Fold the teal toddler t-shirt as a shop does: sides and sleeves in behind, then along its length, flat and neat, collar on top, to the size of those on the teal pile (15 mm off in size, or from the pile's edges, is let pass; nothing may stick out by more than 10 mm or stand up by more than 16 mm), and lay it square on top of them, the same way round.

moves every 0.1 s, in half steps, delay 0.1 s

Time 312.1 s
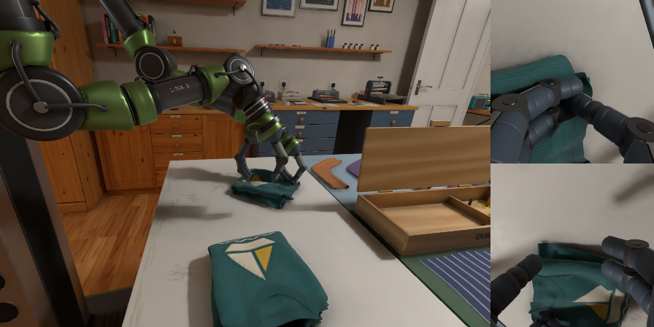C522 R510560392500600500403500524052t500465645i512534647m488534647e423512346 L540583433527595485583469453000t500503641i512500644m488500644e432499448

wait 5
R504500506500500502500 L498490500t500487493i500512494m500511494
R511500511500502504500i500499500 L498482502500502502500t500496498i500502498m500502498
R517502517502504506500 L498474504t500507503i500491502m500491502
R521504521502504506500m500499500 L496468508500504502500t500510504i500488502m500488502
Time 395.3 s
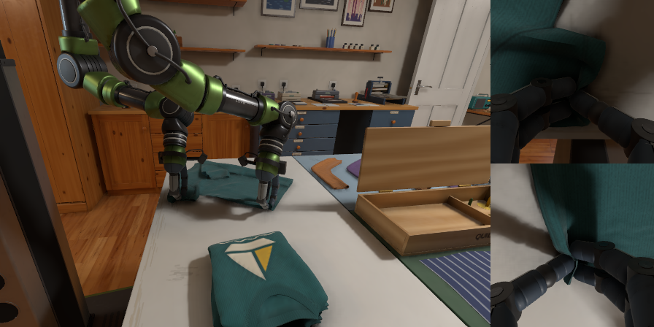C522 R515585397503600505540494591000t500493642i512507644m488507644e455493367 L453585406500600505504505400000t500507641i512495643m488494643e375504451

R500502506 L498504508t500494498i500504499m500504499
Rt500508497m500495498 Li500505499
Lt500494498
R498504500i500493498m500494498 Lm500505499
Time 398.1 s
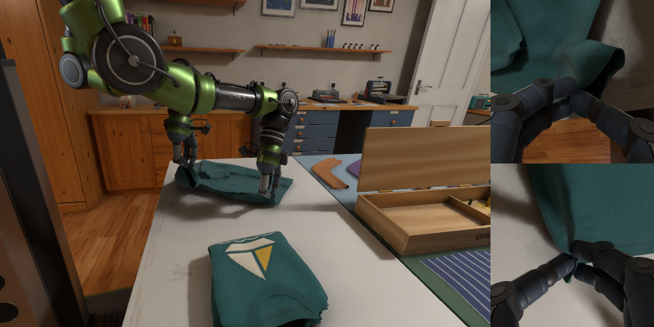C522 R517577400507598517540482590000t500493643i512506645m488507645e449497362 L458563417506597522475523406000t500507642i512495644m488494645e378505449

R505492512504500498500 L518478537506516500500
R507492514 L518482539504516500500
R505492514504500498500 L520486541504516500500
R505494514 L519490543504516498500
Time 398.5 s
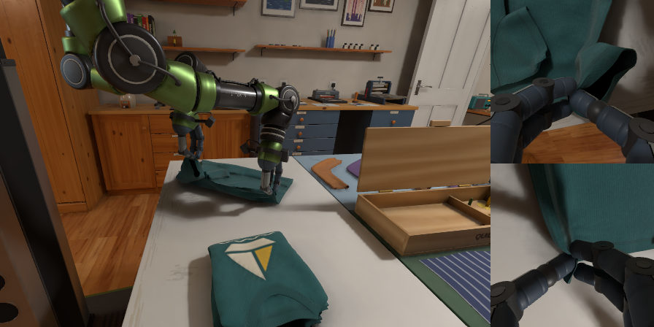C522 R518576402508598519540479589000t500493643i512506645m488507645e450497362 L462560424509597524466526410000t500507642i512495644m488494645e379505449

R505496514 L519494543504516498500
R507498514 L519498543502516498500
R507498514 L521502543502516500500
R507498514 L520506541502516500500
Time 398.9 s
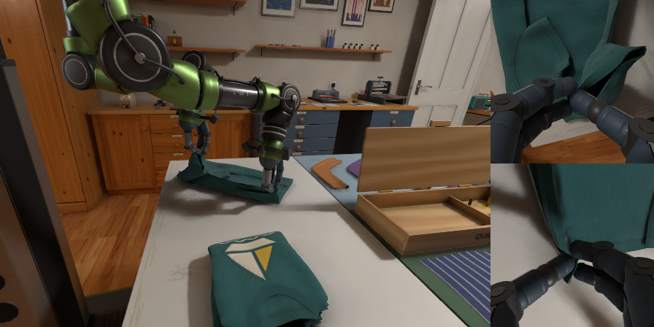C522 R519576405509598520540478589000t500493643i512506645m488507645e451496363 L465559432512596524457527414000t500507642i512495644m488494645e381505448

R505502514500502500500 L520508541502516500500
R505502514 L518512539500516500500
R505504514 L516514537500516500500
R503504512 L516518535500516500500
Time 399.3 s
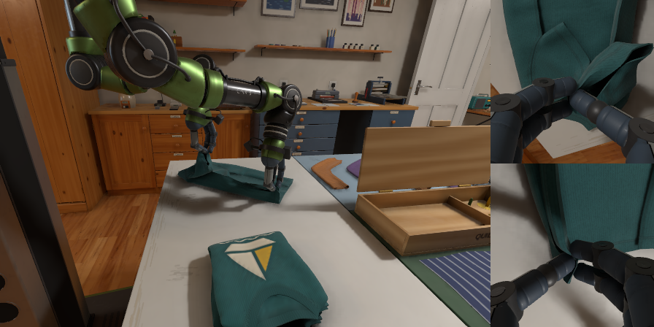C522 R521576407509598520541478588000t500493643i512506645m488507645e453494366 L469561439514596523449527418000t500507642i512495644m488494645e384505447

R503506510 L514520533502514500500
R503506510 L514522529502514500500
R504506508 L512524527500514500500
R502506508 L512524525500514500500
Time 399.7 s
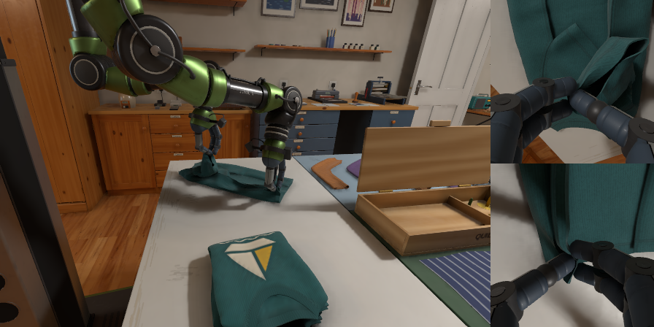C522 R521577409509598520541478588000t500493643i512506645m488507645e455493367 L472565445516596522442528424000t500507642i512495644m488494645e386505447

R502506506 L509524523500512500500
R502506506 L507526520500512498500
R502506504 L507526518500512498500
R500508504502502500500 L505524514500512500500
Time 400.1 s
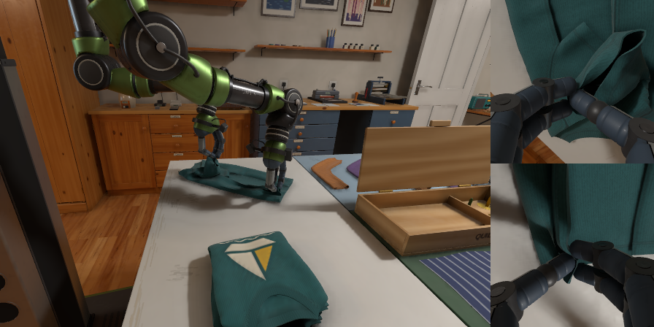C522 R522579411509598520541478588000t500493643i512506645m488507645e457492369 L474569449518596521436527428000t500507642i512495644m488494645e389505447

R500508502 L505524512502510500500
R500506502 L505522512502510500500
R500504502 L505522510500508500500
R498504502 L502520508500508500500
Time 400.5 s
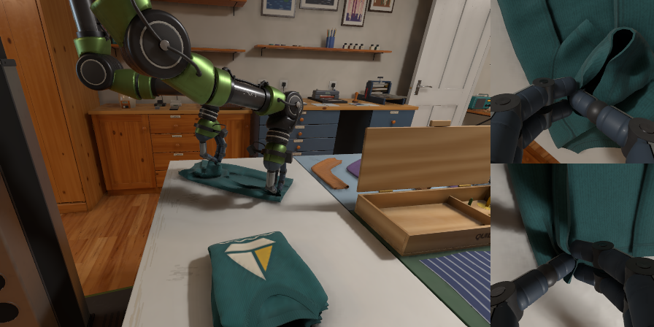C522 R522580411509597521542478588000t500493643i512506645m488507645e458491370 L475574452519596520432528433000t500507642i512495644m488494645e390505447

R498504502 L500518506500508500500
L500512504
hold
R498500498
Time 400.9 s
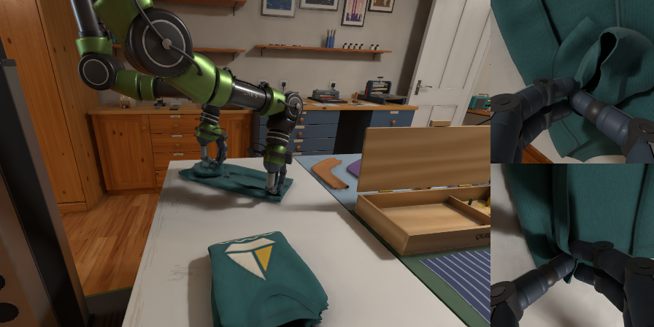C522 R523581412509597521542478588000t500493643i512506645m488507645e459490370 L476577453520596519429528435000t500507642i512495644m488494645e392505448

hold
L498498498
hold
R500498500498500500500 L500500500498498500500
R500498500496500500500 L500502502496496502500
R500498502496500500500 L502504504494494504500
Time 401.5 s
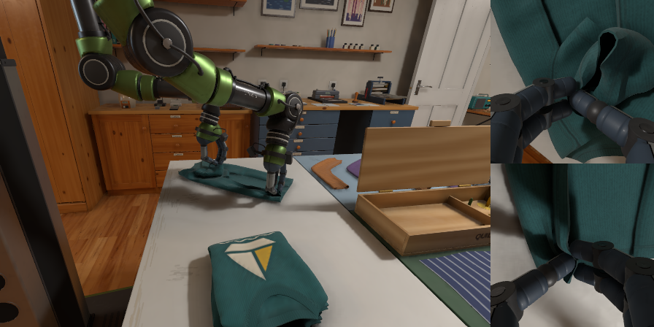C522 R523581412509598520542478588000t500493643i512506645m488507645e459490370 L476577453520596518429527435000t500507642i512495644m488494645e392505448

R500498504496500500500 L502504506494494504500
R500498504496500502500 L502504506494494506500
R500498504494500502500 L502504506494494506500
R500498502 L502504506494494506500
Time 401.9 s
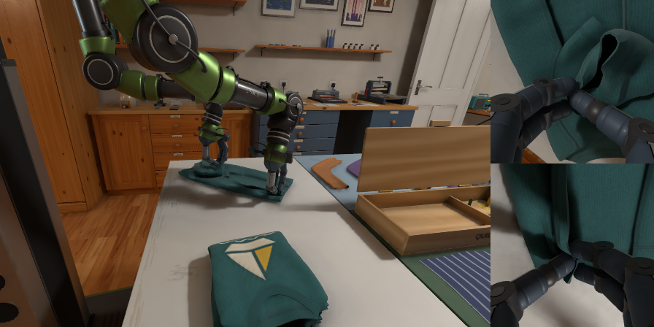C522 R523581412508598518542481588000t500493643i512506645m488507645e461489372 L476578454516597516431523431000t500507642i512495644m488494645e394504448

R500498502496500500500 L502504506496494504500
R502498504t500505498i500496498m500496498 L502500506t500495499i500503499m500504499
R502498506t500497501i500503501m500503501 L502500504t500503501i500496501m500496501
R502498506t500492503i500508502m500507502 L504498504t500509503i500491502m500492502
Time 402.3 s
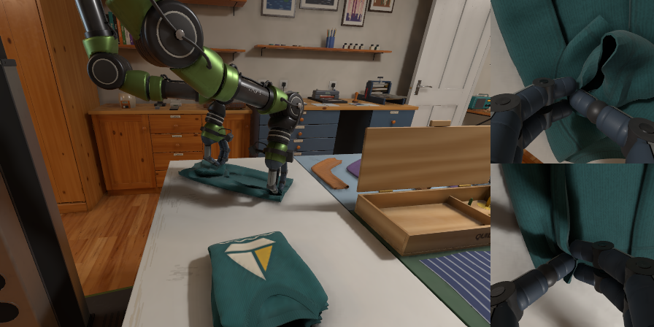C522 R524581413508599515542483589000t500493643i512507645m488507645e463486374 L477579455513598514432519429000t500507643i512495645m488494645e397504449

R502496508t500490503i500509502m500508502 L506498506t500510503i500491502m500492502
R505496510t500489502i500509501m500509501 L509496510t500511502i500490501m500491501
R505496514t500495500i500505500m500505500 L511496513t500505500i500495500m500495500
R505496516t500494500i500506500m500506500 L513496515t500506500i500493500m500493500
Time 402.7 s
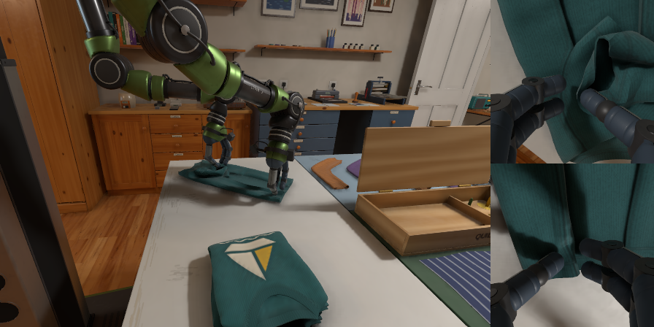C522 R524581415508599515542483589017t500482646i512516647m488516646e464485376 L478578456513598514432519429015t500517646i512485646m488485647e398504449

R507496518 L515496515t500503500i500496500m500496500
R507496516t500493500i500508500m500507500 L515496515t500507500i500492500m500492500
R507496516i500506500m500506500 L515496515
R505496514t500496500 L513496515
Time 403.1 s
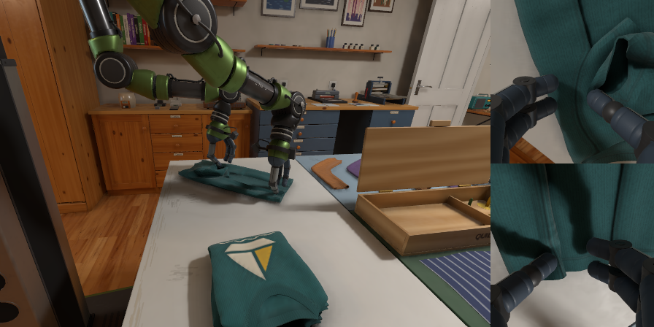C522 R526581418508599515543483589029t500476645i512522647m488522646e468480380 L481578459513598514432519429028t500523645i512478646m488478647e401503450

R503496512 L511498513
R500496508 L509498510
R498494504e527462522 L509498510
R498494502e523464519 L508498508
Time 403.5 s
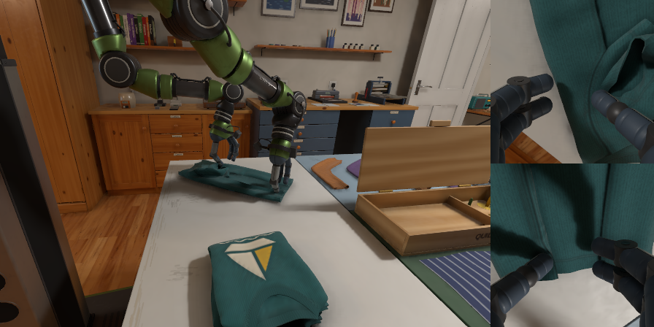C522 R527581420508599515542483589034t500474645i512525647m488525646e473474384 L483578462513598514432519429034t500526645i512475646m488475647e404503451

R498492502e521468517 L508498508
Re513480509
R496494498 L502498502
hold
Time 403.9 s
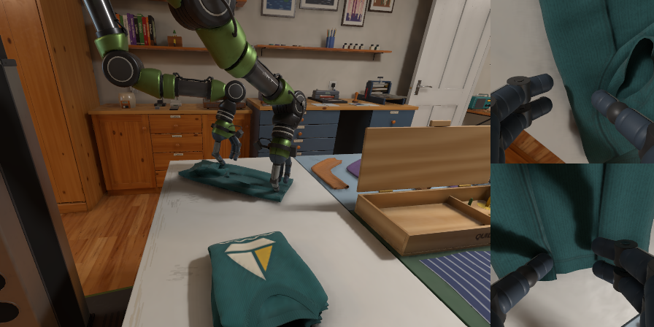C522 R527580421508599515542483589034t500474645i512525647m488525646e476468387 L485578463513598514432519429034t500526645i512475646m488475647e406502451

hold
hold
R496494498498494500500t500501500i500499500m500499500e494508496 L498494500498494500500
R498492498498488500500t500501500i500499500m500500501e488520493 L498490500498488500500
R498488496496480500500t500504499i500497499m500497499e473538486 L498486500498480500500
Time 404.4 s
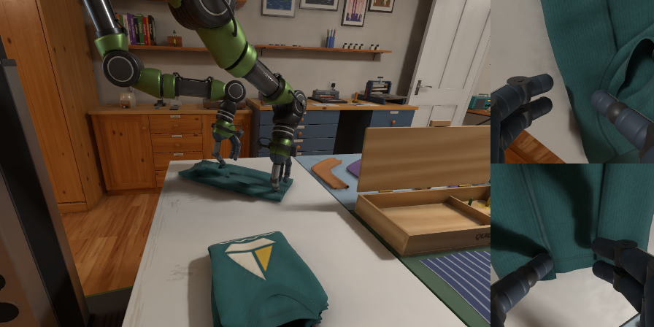C522 R527580421508599515541483590034t500474645i512525647m488525646e476468387 L485577463513598514434519428034t500526645i512475646m488475647e406502451

R496486494496478500500t500502500i500498500m500498500e467544480 L498486498498478500500
R492484492496474498500t500503499i500497499m500497499e463546478 L496484500498474500500
R492482492496472498500t500501500i500498500m500498500e467538482 L494482500498472500500
R493482490496468498500t500503500i500498500m500498500 L494480502496470500500
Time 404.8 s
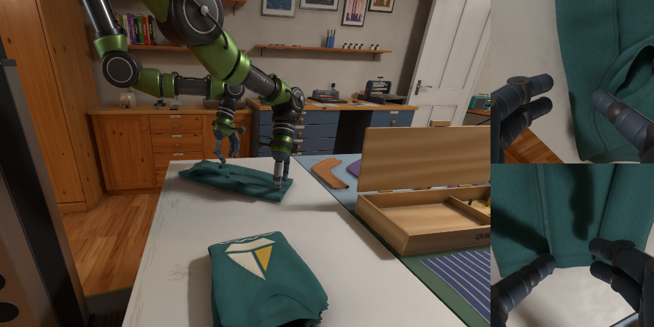C522 R527578421506599513528486595029t500477645i512522646m488523646e471476384 L484575463511598514444518419034t500526645i512475646m488475647e405503452

R493482490494466500500t500501501m500498501 L494480502496468500500
R491482488494464500500t500502500i500499500m500498500 L492480504496466500500
R491480488494462500500t500506498i500495499m500494499 L490480507496464502500
R489482485494462498500t500502499i500499500m500498499 L488480507496462502500
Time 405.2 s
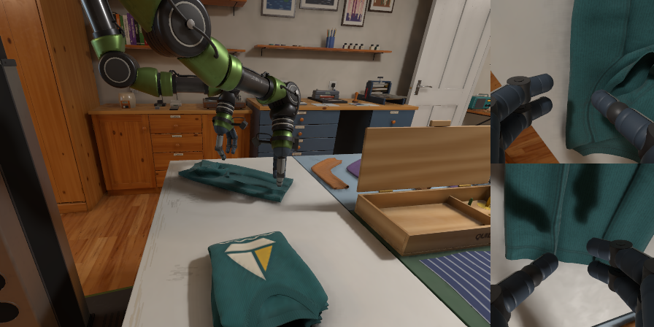C522 R526575419503599511508489599025t500479645i512521646m488521647e465482381 L483572464508599514461516409034t500526645i512475646m488475647e403503452

R489480485494462498500t500505499i500497500m500496499 L486480507496462500500
R487482483494460498500t500498501i500501500m500501500 L484480509496462500500
R487482483494460498500t500502500i500498500m500497500 L483482511496462500500
R487484481494460498500t500500501i500498501m500499501 L483482511498462500500
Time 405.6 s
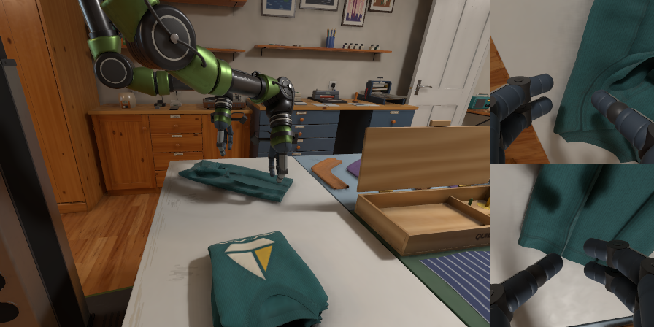C522 R524572417501600508484492598019t500482644i512519646m488518646e459488377 L481568466504599512483513402034t500526645i512475646m488475647e399503452

R487484481494462498500t500501500i500499500m500499500 L483484511498462500500
R487484479494464500500t500506499i500495499m500496499 L481484513498464502500
R487484479494464500500t500500501i500499500m500499500 L481486513496464502500
R487486479496466500500t500503499i500497499m500497499 L479486513496466500500
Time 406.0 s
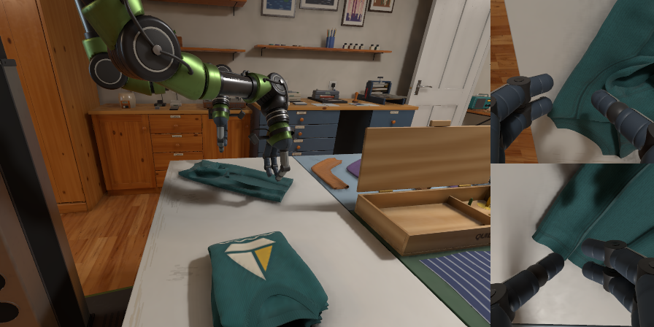C522 R522569413500600504461496592013t500485644i512516646m488515646e452492372 L478566468500599511506511401034t500526645i512475646m488475647e395504451

R487488479496468498500t500498501i500499501m500500501 L481486513498468500500
R487490481496472498500t500502499i500498500m500499500 L481488513498472500500
R487490483496474498500t500506498i500496499m500496499 L481490511498476500500
R489492483496476500500t500501500i500499500m500499500 L483492511498478500500
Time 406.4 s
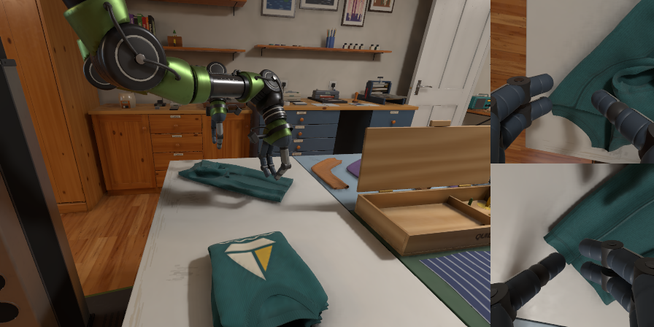C522 R520567410500600502445499583011t500486644i512514646m488514646e447496368 L475564471498600509525509404034t500526645i512475646m488475647e392504450

R491492484496480500500t500497502i500501501m500501501 L484494509498482500500
R493496488498488500500 L490496507500488500500
Rt500497501 L496496502500494500500
hold
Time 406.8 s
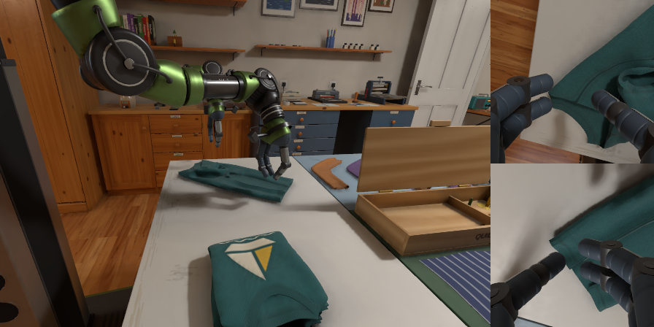C522 R519566408500600500436500577012t500485646i512514647m488514646e444498365 L473563472497600508534508406034t500526645i512475646m488475647e389505449

hold
hold
L497500490500508500500t500498500i500501500m500502500
L499502480502516500500t500495499i500504499m500504499
L498504472502524500500t500498500i500501500m500501500
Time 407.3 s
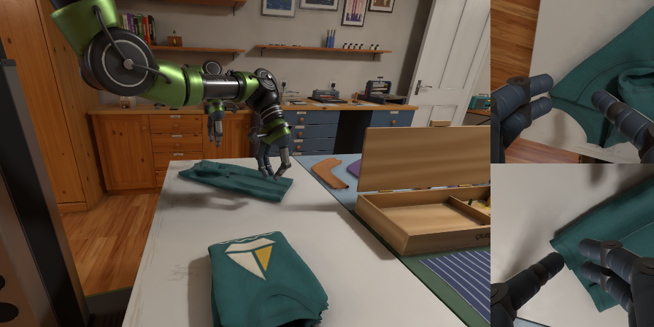C522 R519566408500600500436500577013t500484645i512514647m488514647e443498365 L473563472497600508534508406033t500526645i512475646m488475647e389505449

L500504468502528500500t500495499i500504499m500504499
L500504466502530500500t500500501i500500501m500500501
L502506464502534498500t500496499i500503500m500503500
L502508462502536498500t500500501i500499500m500500501
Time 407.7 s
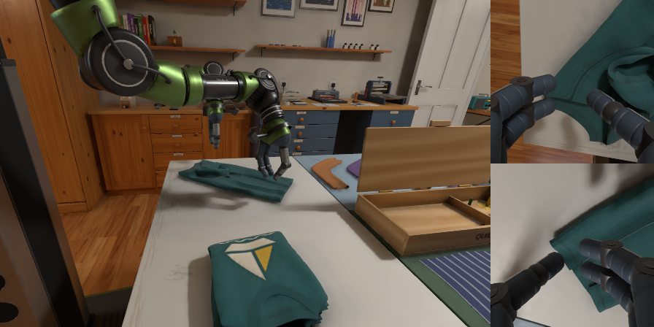C522 R519566408500600500436500577013t500484645i512514647m488514647e443498365 L473564467498600510519510402026t500521645i512478646m488478646e389505449

L500508462502538500500t500495499i500503499m500504499
L500510462502540500500t500500501i500502501m500502500
L500512462502540500500t500498499i500502500m500503499
L500514462502542500500t500494498i500505499m500506499
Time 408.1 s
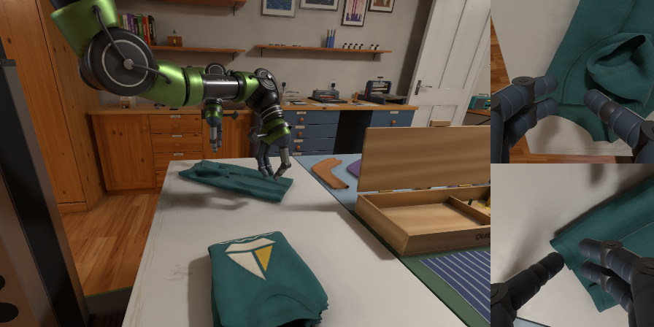C522 R519566408500600500436500577013t500484645i512514647m488514647e443498365 L473565461501599511496511401021t500519645i512480646m488481646e390505449

L500516464502542500500t500497500i500504500m500504500
L500518468502542500500t500499501
L500520470502540500500t500501501i500500501m500500501
L500518472502538498500t500495498i500504499m500504499
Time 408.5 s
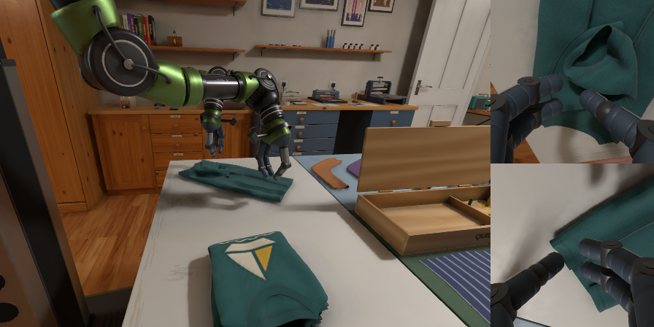C522 R519566408500600500436500577013t500484645i512514647m488514647e443498365 L474568454504599512471513405014t500516645i512483646m488485646e392504449

L499520476502538498500t500497500i500504500m500504500
L499520478502536500500i500504500
L499522482502534500500i500501500m500501500
L499522484502530500500t500499501i500502501m500502501
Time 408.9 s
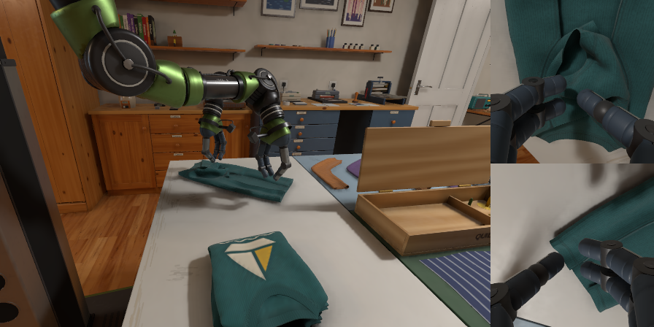C522 R519566408500600500436500577013t500484645i512514647m488514647e443498365 L474572450508599512450514415009t500513645i512487646m488488646e393504448

L499524488502528500500t500498499i500502499m500502499
L499522490502526500500t500492497i500507498m500506498
L498520492500522500500t500499500i500501500m500501500
L498518494500518500500t500496499i500503499m500503499
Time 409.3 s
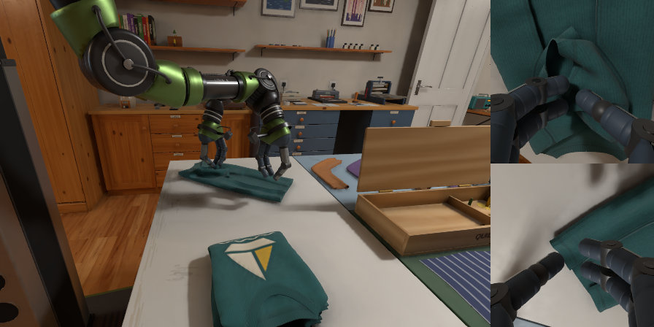C522 R519566408500600500436500577013t500484645i512514647m488514647e443498365 L475576448510599511436515425003t500511644i512490646m488490646e395504448

L498518496500516500500t500494497i500505498m500505498
L500518496502512498500t500493497m500506498
L498516498502510498500t500496499i500503499m500503499
Lt500500501i500501500m500501500
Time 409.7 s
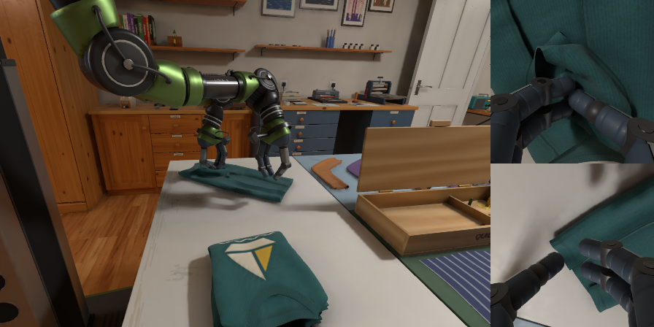C522 R519566408500600500436500577013t500484645i512514647m488514647e443498365 L475580447511599510428515432000t500505642i512494644m488495644e396504448

L498504498500502500500t500501501i500500501
Lt500502501i500499501m500500501
Lt500502501m500499501
Lt500502501i500499501
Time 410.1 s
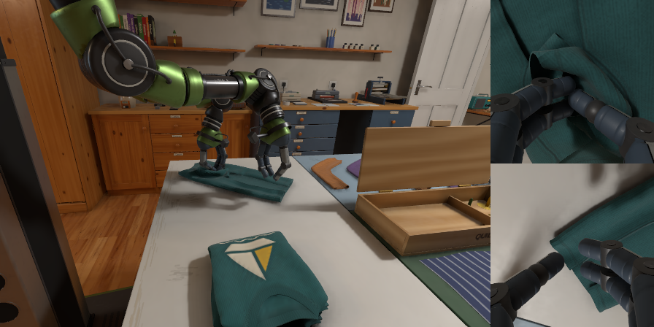C522 R519566407500600500436500577013t500484645i512514647m488514647e443498365 L475581447512599511427516434000t500506643i512494645m488494645e397504448

Lt500502501i500498501m500499501
Lt500502501m500498501
Lt500502501
hold
L498500500
L498502500
L498504500
L500504500
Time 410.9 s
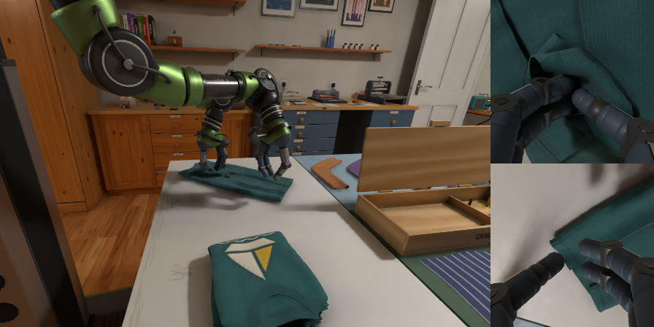C522 R519566408500600500436500577013t500484645i512514647m488514647e443498365 L475581447512599511427516434000t500509645i512492646m488493646e397504448

Lt500502501i500498501m500498501
L502502502t500504501i500496501m500496501
L504500504t500507501i500493501m500492501
L504498506t500505500i500496500m500495500
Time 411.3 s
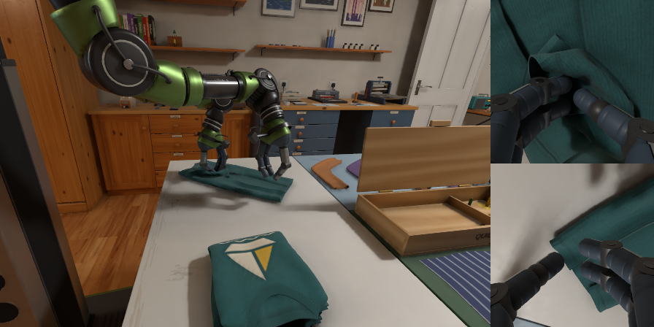C522 R519566407500600500436500577013t500484645i512514647m488514647e443498365 L475582447512599511427516434003t500511645i512490647m488491647e397504448

L504498504t500509500i500493500m500490500
L504498504t500506500i500497500m500496500
L504498504t500511500i500493500m500493500
L504498504m500496500
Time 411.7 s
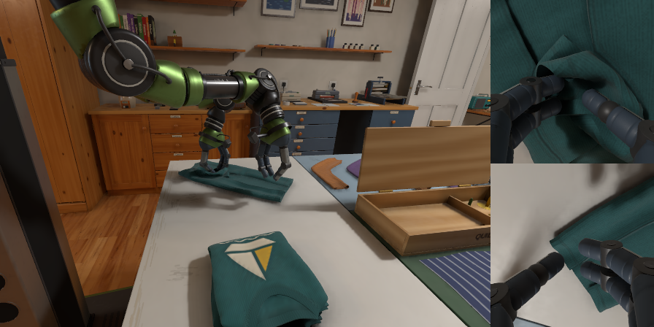C522 R519566408500600500436500577013t500484645i512514647m488514647e443498365 L476582448512599511427516434017t500518645i512484647m488483647e398504448

L504498504t500511500i500494500m500494500
L504498504t500509500i500495500m500495500
L502498504t500509500i500495500m500494500
L502498504t500509500i500494500m500494500
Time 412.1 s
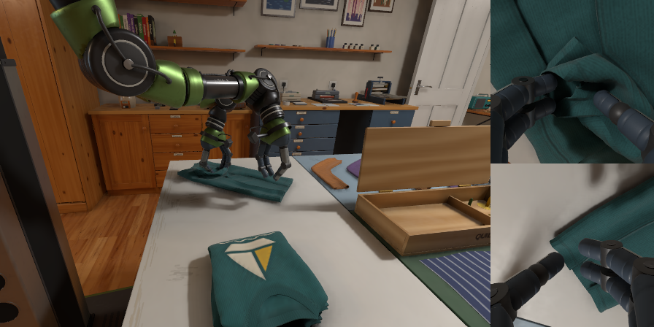C522 R519566408500600500436500577013t500484645i512514647m488514647e443498365 L477582449512599511427516434034t500529645i512477647m488477647e399504448

L502498504i500495500m500495500
L504498504t500507500i500494500m500494500
L504498504
L504498504t500505500i500495500m500495500
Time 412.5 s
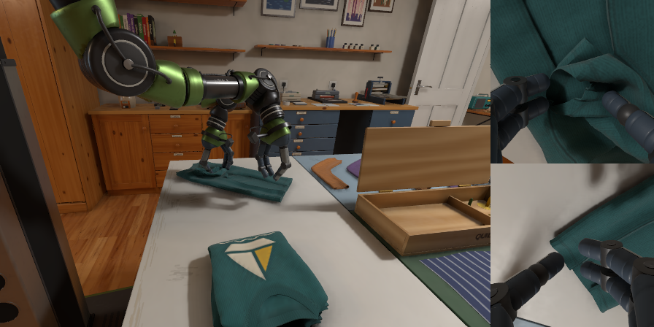C522 R519566408500600500436500577013t500484645i512514647m488514647e443498365 L478581450512599511427516434048t500537645i512471647m488471647e400503448

L502498504t500503501
L502498504t500501501
Lt500499501
hold
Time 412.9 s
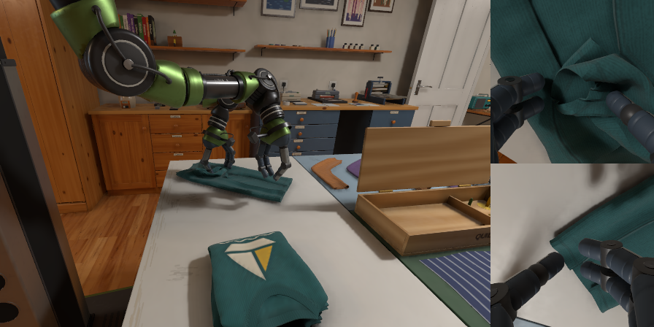C522 R519566407500600500436500577013t500484645i512514647m488514647e443498365 L479581451511599511427516434055t500539645i512467647m488467647e401503449

Lt500497500
Lt500497500
Lt500496500
hold
Lt500497500
hold
Lt500498500
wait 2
L502496502
L504494502t500499500
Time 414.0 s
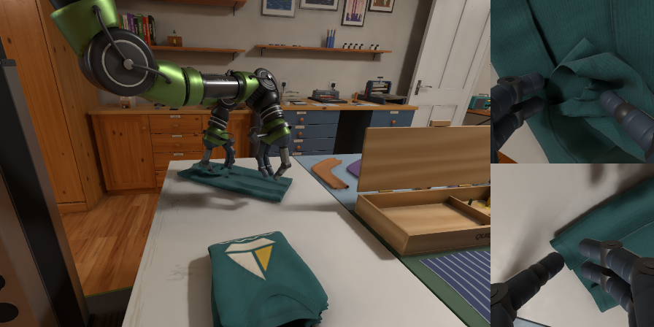C522 R519566408500600500436500577013t500484645i512514647m488514647e443498365 L479581451512599511427516434049t500534646i512467647m488467647e401503449

L506496504t500495499i500503500m500503500
L504498506t500496500
L504500506t500497500
L504500506t500493499i500506499m500506499
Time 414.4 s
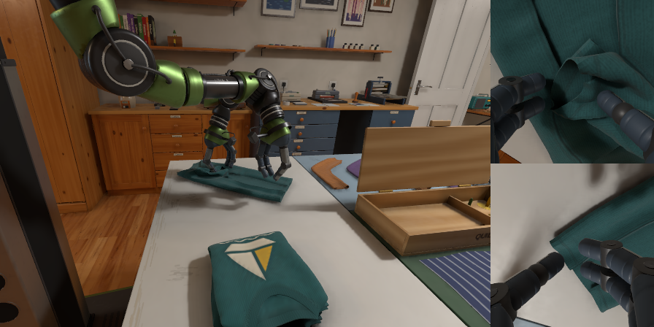C522 R519566408500600500436500577013t500484645i512514647m488514647e443498365 L480581451512599511427516434044t500530645i512469647m488469647e402503449

L506500506t500496500i500505500m500505500
L506500506t500495500i500505500m500505500
L506498506i500504500m500504500
L506498506t500497500m500502500
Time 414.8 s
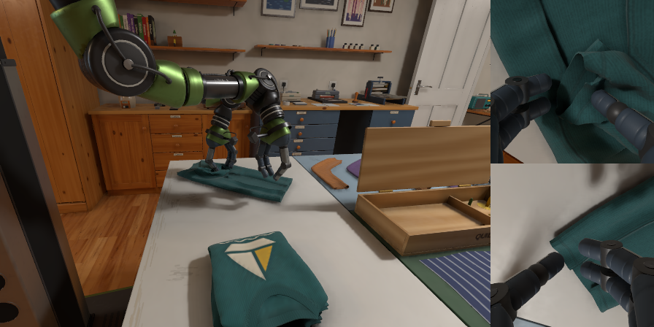C522 R519566408500600500436500577013t500484645i512514647m488514647e443498365 L481581453512599511427516434034t500525645i512474647m488474646e404503449

L504492506t500491497i500507498m500506498
L504490504500498500500t500486495i500511497m500511497
L502486502498492500500t500486495i500511497m500511497
L500488500496484500500t500493498i500506499m500507499
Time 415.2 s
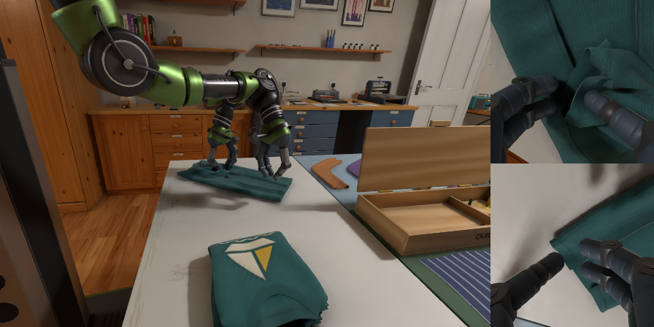C522 R519566408500600500436500577013t500484645i512514647m488514647e443498365 L482580454512599511427516433019t500517643i512481645m488480645e405502450

L498488500496478498500t500508504i500496502m500497502
L498488500496474498500t500507504i500497502m500496502
L500486500494472498500t500508504i500496503m500496503
R498498500500498500500 L500484502494468500500i500497501m500497501
